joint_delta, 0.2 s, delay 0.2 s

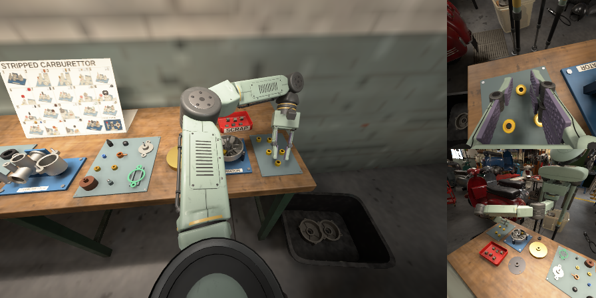R joints -9 105 100 75 37 113 125, 597 -243 57, -69 18 -70, 25 97 0, 28. Torso joints 553. Base. Head -5 46. Camera 236 -7 483, 69 -6 -72, -9 -100 0

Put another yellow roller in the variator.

R498485505508516486503500 B500500500
